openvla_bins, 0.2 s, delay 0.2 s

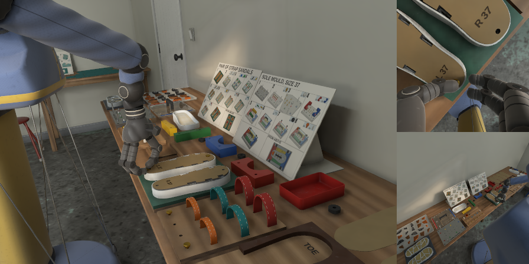R -171 122 1091, 10 94 32, -59 32 -74, 17, tips 0 -20 158, 15 20 160, -15 19 160. Base. Camera 474, -9 -94 -32

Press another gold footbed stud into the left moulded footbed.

128 127 127 128 128 128 35 128 127 128 128 128 128 128 128 128 128 128 128
